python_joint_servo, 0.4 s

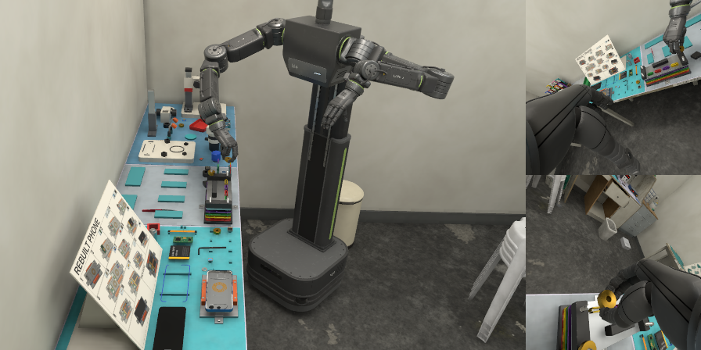R joints 72 22 -100 67 116 -44 -70, 547 -21 163, 8 1 -100, -10 100 0, 18, tips 12 23 104, 20 56 105, 5 52 105, -9 36 47, -18 35 43. L joints 129 101 -121 138 75 -66 26, 387 324 387, 0 0 -100, -97 25 0, 81, tips 13 10 103, 18 -89 104, 3 -90 105, -11 -90 102, -24 -88 86. Torso joints 869. Base. Camera 1742 1116 1016, -68 -55 -48, -66 75 7
right.servo_j([1.261, 0.388, -1.747, 1.161, 2.032, -0.773, -1.225])
right.gripper.move(0.018)
right.move_thumb(0.012, 0.023, 0.104)
right.move_index(0.020, 0.056, 0.105)
right.move_middle(0.005, 0.052, 0.105)
right.move_ring(-0.009, 0.036, 0.047)
right.move_little(-0.018, 0.035, 0.043)
left.servo_j([2.258, 1.770, -2.120, 2.411, 1.308, -1.160, 0.454])
left.gripper.move(0.081)
left.move_thumb(0.013, 0.010, 0.103)
left.move_index(0.018, -0.089, 0.104)
left.move_middle(0.003, -0.090, 0.105)
left.move_ring(-0.011, -0.090, 0.102)
left.move_little(-0.024, -0.088, 0.086)
torso.move(0.869)
base.move(0.000, 0.000, 0.000)

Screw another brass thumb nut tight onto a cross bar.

right.servo_j([1.221, 0.364, -1.739, 1.112, 2.027, -0.757, -1.258])
right.gripper.move(0.004)
right.move_thumb(0.014, 0.037, 0.100)
right.move_index(0.019, 0.047, 0.103)
right.move_middle(0.005, 0.047, 0.103)
right.move_ring(-0.009, 0.036, 0.046)
right.move_little(-0.018, 0.034, 0.043)
left.servo_j([2.257, 1.771, -2.121, 2.410, 1.309, -1.159, 0.451])
